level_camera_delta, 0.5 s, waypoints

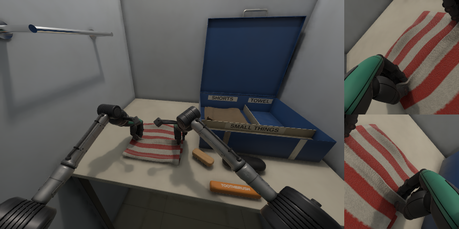R 28 414 464, 0 100 0, -10 0 100, 6, tips 15 36 124, 21 57 126, 5 58 126, -14 60 123, -28 83 111. L -170 417 493, 0 100 0, -41 0 -91, 4, tips 16 -38 124, 21 -57 126, 3 -56 125, -13 -63 123, -30 -62 111. Base. Head 0 15. Camera 444, 0 50 86, 100 0 0

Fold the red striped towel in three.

R509492560500500500546t500477501i500524499m499523500r501521499l500499498 L509493560500499499548t499525501i500476499m501477500r501481498l503479498 B500500500
